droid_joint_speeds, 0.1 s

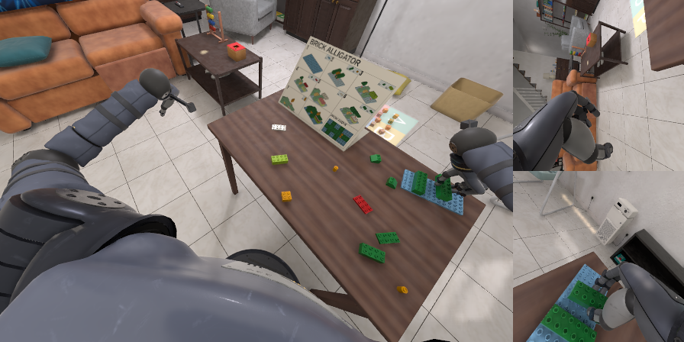R joints 66 48 -72 71 40 -98 118, 600 -473 60, 9 -1 -100, -12 -99 0, 26, tips 15 25 124, 23 65 125, 5 65 125, -10 43 56, -22 42 51. L joints 20 67 -15 104 25 -81 17, 514 560 142, -10 56 -82, -98 -18 0, 34, tips 15 -13 124, 15 -80 125, 6 -44 74, -10 -40 66, -21 -39 59. Torso joints 616. Base. Camera 115 26 573, 50 20 -84, 37 -93 0

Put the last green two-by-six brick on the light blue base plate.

[-0.04, -0.12, 0.01, -0.33, -0.05, 0.06, 0.10, 0.89, 0.000, 0.000, 0.000, 0.000, 0.000, 0.000, 0.000, 0.000, 0.000, 0.000, 0.000, 0.000, 0.000, 0.000, 0.000, -0.01, 0.01, 0.01, 0.01, 0.00, 0.00, 0.00, 0.65, 0.000, 0.000, 0.000, 0.000, 0.000, 0.000, 0.000, 0.000, 0.000, 0.000, 0.000, 0.000, 0.000, 0.000, 0.000, 0.000, 0.000, 0.000, 0.00]
